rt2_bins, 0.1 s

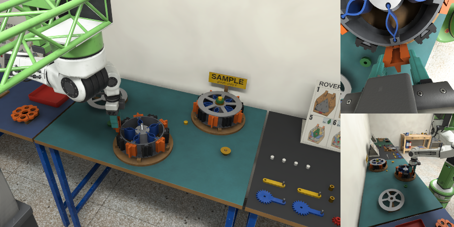R 597 100 131, 0 0 -100, -94 -34 0, 45. Base. Camera -287 -543 984, 73 32 -60, 40 -92 0

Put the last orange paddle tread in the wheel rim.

0 128 128 122 128 128 127 165 128 128 128
